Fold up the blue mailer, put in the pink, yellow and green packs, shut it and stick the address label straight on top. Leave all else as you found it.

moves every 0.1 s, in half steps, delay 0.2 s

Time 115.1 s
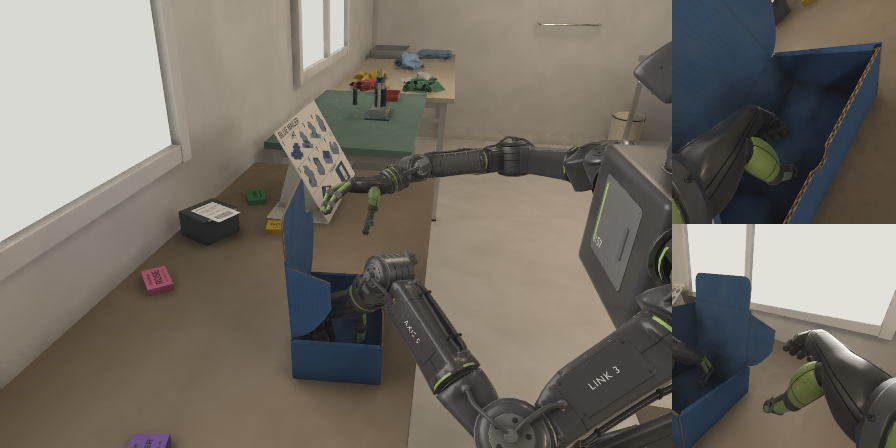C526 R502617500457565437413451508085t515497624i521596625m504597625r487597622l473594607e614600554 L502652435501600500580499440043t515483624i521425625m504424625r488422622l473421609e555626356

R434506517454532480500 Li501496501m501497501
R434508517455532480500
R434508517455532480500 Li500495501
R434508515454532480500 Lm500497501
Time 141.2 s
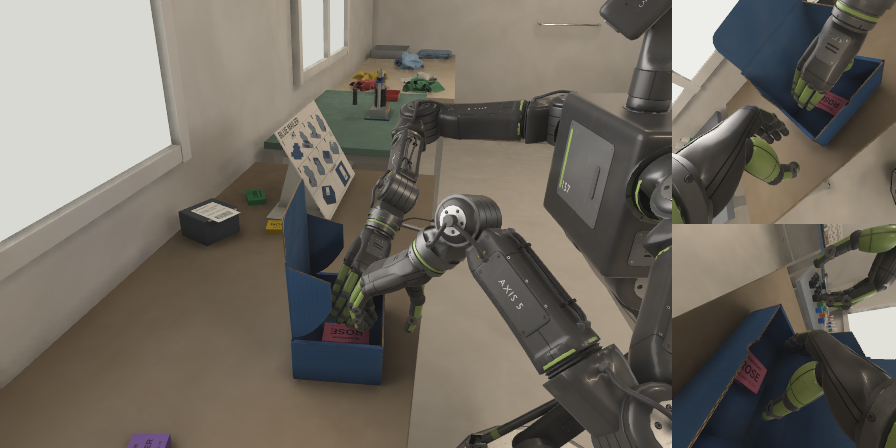C526 R507625441450586505489500401096t515488623i521606624m504606625r487607621l472605602e550566535 L519615402503600499591497459044t515483624i521424626m504424625r488422622l473421609e579599335

R585476529
R552492559498512498500
R512504597497528494500
R490508618497534494500e563506586
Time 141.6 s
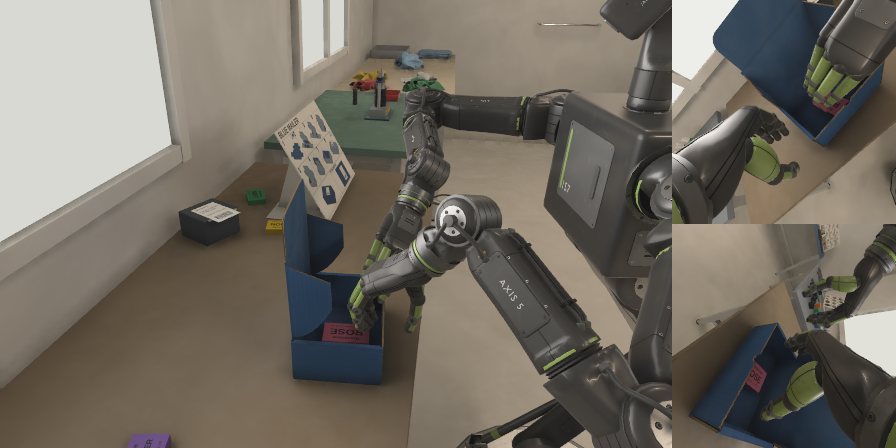C526 R522620446450586505489499401096t515488623i521606624m504606625r487607621l472605602e555566544 L520615402503600499591497459044t515483624i521424626m504424625r488422622l473421609e579599335

R486508621495536495500e568500579
R485508617495534495500e570496570
R482508617495536495500
R473506613495538495500
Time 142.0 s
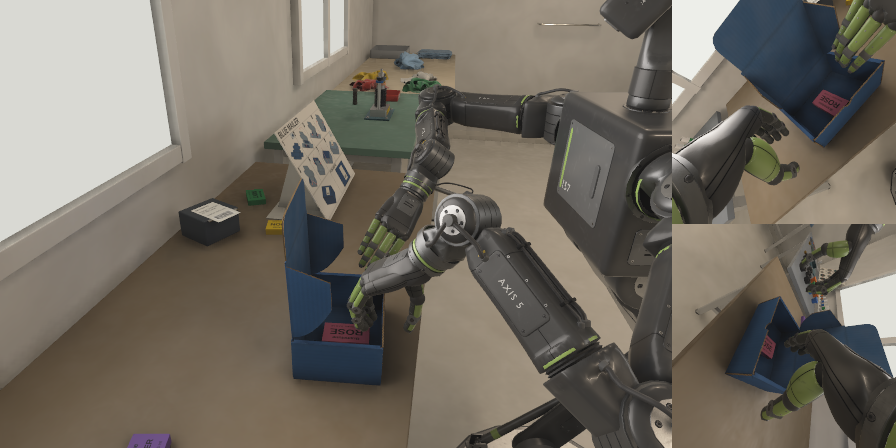C526 R520622475457589515461496408096t515488623i521606624m504606625r487607621l472605602e570567562 L519615402503600499591497459044t515483624i521424626m504424625r488422622l473421609e578599335

R460510609497538494500
R446508604497538494500
R436506602495540495500
R427506597495542495500
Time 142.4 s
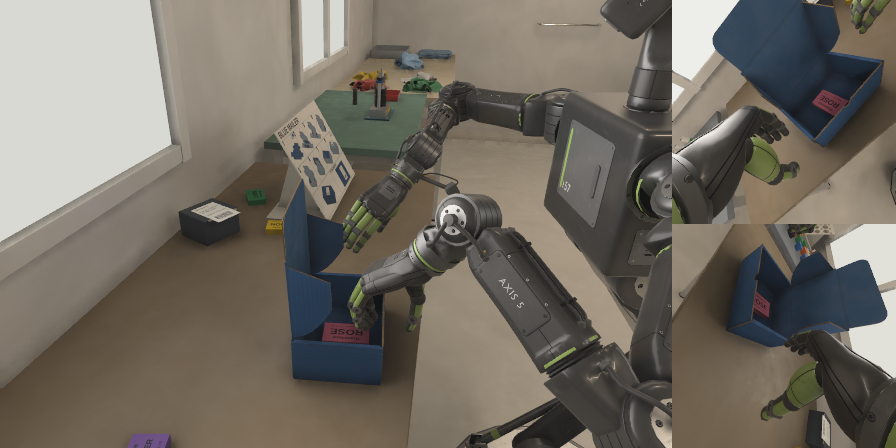C526 R513624496464591522439495421096t515488623i521606624m504606625r487607621l472605602e582567571 L520615402503600499591497459044t515483624i521424626m504424625r488422622l473421609e579599335

R424506594495542495500e493494497
R421506590495540495500
R421506588495540497500
R419506589495540497500
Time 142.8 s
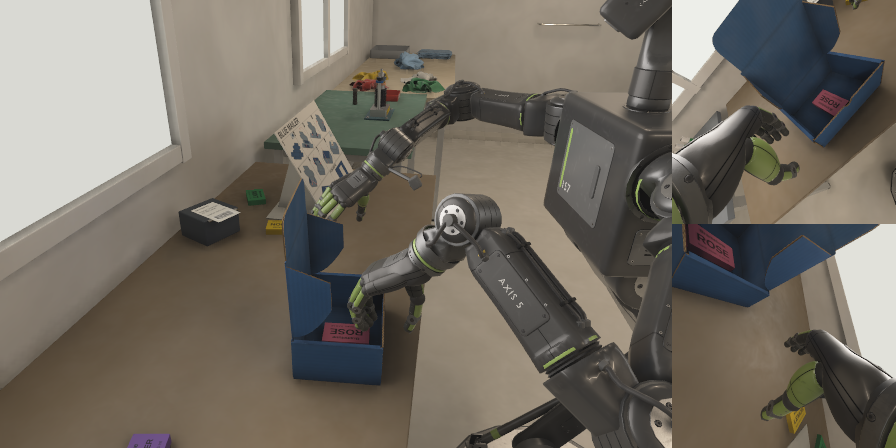C526 R498626518476593527418495443096t515488623i521606624m504606625r487607621l472605602e582566571 L519615402503600499591497459044t515483624i521424626m504424625r488422622l473421609e578599335

R421506590495540495500
R419506591497540494500
R421506588497540496500
R424506584495538497500e444502452
